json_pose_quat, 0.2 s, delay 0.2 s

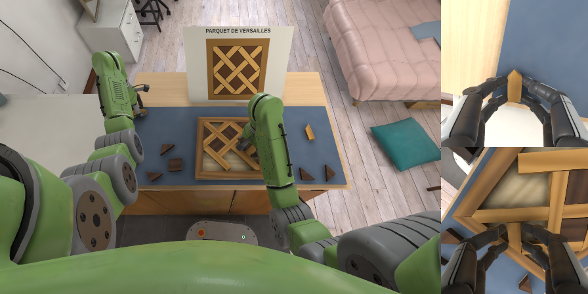R 432 -81 57, 1 0 -100, 65 76 1, 25, tips 18 -21 147, 18 20 147, -18 21 146, -18 -20 147. L 575 413 32, 0 0 -100, -95 -32 0, 21, tips 18 19 147, 18 -19 148, -18 -19 147, -18 19 147. Base. Head 5 64. Camera 95 7 755, 43 4 -90, 9 -100 0
{"right": {"position": [0.432, -0.081, 0.057], "rotation": [0.004, 0.348, 0.937, 0.003], "gripper": 0.025, "thumb": [0.018, -0.021, 0.147], "index": [0.018, 0.020, 0.147], "middle": [-0.018, 0.021, 0.146], "ring": [-0.018, -0.020, 0.147]}, "left": {"position": [0.575, 0.413, 0.032], "rotation": [0.000, -0.813, 0.582, 0.001], "gripper": 0.021, "thumb": [0.018, 0.019, 0.147], "index": [0.018, -0.019, 0.148], "middle": [-0.018, -0.019, 0.147], "ring": [-0.018, 0.019, 0.147]}, "base": [0.000, 0.000, 0.000], "head": [0.095, 1.122]}

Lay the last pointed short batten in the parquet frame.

{"right": {"position": [0.456, -0.095, 0.070], "rotation": [0.004, 0.331, 0.944, 0.002], "gripper": 0.032, "thumb": [0.018, -0.023, 0.147], "index": [0.018, 0.023, 0.147], "middle": [-0.018, 0.023, 0.146], "ring": [-0.018, -0.024, 0.147]}, "left": {"position": [0.574, 0.412, 0.045], "rotation": [0.000, -0.812, 0.584, 0.001], "gripper": 0.005, "thumb": [0.018, 0.009, 0.143], "index": [0.018, -0.004, 0.141], "middle": [-0.018, -0.005, 0.142], "ring": [-0.018, 0.006, 0.142]}}
